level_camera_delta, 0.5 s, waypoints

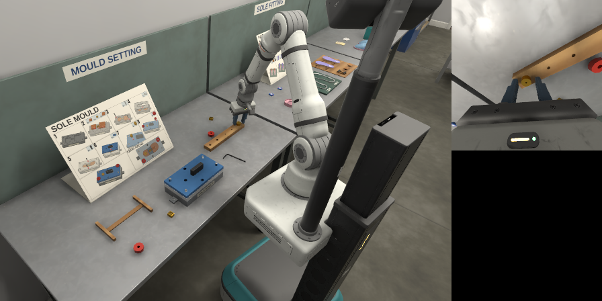R 117 845 1234, -9 98 18, -91 0 -42, 36. Base. Camera 885, 4 64 77, 100 -6 0

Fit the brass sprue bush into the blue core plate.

R501503500500500500464 B500500500
